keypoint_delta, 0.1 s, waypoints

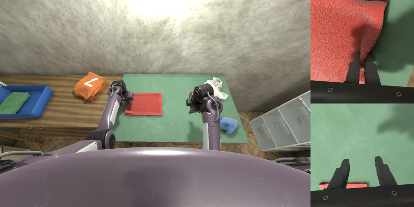R 214 627 328, 0 99 14, 1 14 -99, 44. L -198 763 441, 11 99 1, -99 11 0, 8. Base. Head 0 60. Camera 779, 0 87 50, 100 0 0

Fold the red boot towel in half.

R500500500 L502504499504499500495500500 B500500500 E505498
